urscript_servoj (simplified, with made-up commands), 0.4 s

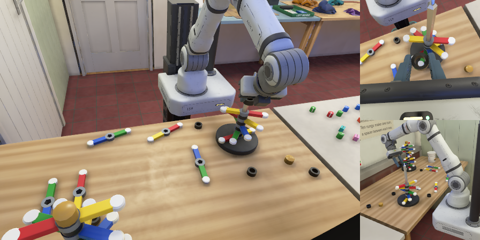R joints 3 28 85 10 107 15, 499 13 1149, -61 20 -76, 32 95 0, 31. Torso joints 520. Base. Camera 983 -379 1522, -73 26 -63, 30 95 5
servoj([0.0559, 0.4855, 1.4759, 0.1787, 1.8608, 0.2561])
rq_move(182)
set_torso([0.520])
set_base([0.000, 0.000, 0.0000])

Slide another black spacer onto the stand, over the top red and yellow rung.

servoj([0.0453, 0.2951, 1.6028, 0.3550, 1.9114, 0.4911])
rq_move(194)
